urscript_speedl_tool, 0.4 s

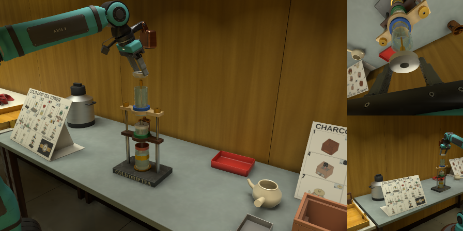R -124 166 1032, 35 90 26, -59 0 81, 56. Base. Camera 610, 0 32 95, 100 -1 0

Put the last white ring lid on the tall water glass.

speedl(in_tool([0.004, -0.002, 0.005, 0.00, 0.00, 0.00]), a=5)
rq_move(148)
set_base([0.000, 0.000, 0.000])
